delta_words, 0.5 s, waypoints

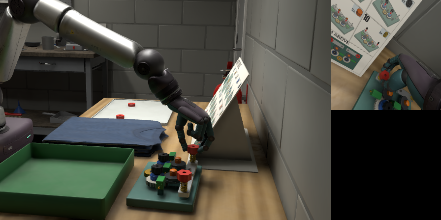R 77 330 967, 0 100 1, 99 0 -14, 21, tips 11 28 124, 25 63 126, 6 65 125, -10 40 57, -21 41 52. Base. Camera 412, 0 24 97, 100 -2 0

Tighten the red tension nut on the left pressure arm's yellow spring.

R away 1 cw 29 close 15t512524492i497488496m500488495r499503498l500501499 B500500500
